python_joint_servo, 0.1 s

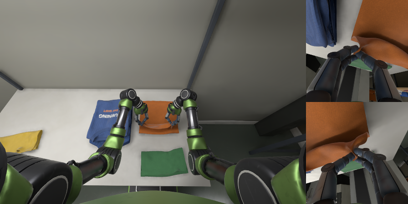R joints -2 9 92 41 -106 127, 444 -136 906, -43 0 -90, -25 -96 11, 0, tips 0 -13 144, 12 1 145, -12 0 145. L joints -10 10 90 41 -102 132, 446 77 905, -43 0 -90, 24 -96 -12, 0, tips 0 5 145, 12 -5 147, -12 -3 146. Torso joints 713. Base. Head 0 57. Camera 104 0 1705, 54 0 -84, 0 -100 0
right.servo_j([-0.038, 0.158, 1.599, 0.711, -1.857, 2.211])
right.gripper.move(0.000)
right.move_thumb(0.000, -0.013, 0.144)
right.move_index(0.012, 0.001, 0.145)
right.move_middle(-0.012, 0.000, 0.145)
left.servo_j([-0.171, 0.182, 1.566, 0.708, -1.773, 2.300])
left.gripper.move(0.000)
left.move_thumb(0.000, 0.005, 0.145)
left.move_index(0.012, -0.005, 0.147)
left.move_middle(-0.012, -0.003, 0.146)
torso.move(0.713)
base.move(0.000, 0.000, 0.000)
head.move(0.001, 1.000)

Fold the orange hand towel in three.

right.servo_j([-0.035, 0.288, 1.342, 0.714, -1.866, 2.237])
right.move_thumb(0.000, 0.013, 0.130)
right.move_index(0.012, -0.018, 0.134)
right.move_middle(-0.012, -0.020, 0.133)
left.servo_j([-0.155, 0.313, 1.304, 0.726, -1.784, 2.314])
left.move_thumb(0.000, -0.023, 0.127)
left.move_index(0.012, 0.019, 0.134)
left.move_middle(-0.012, 0.020, 0.134)
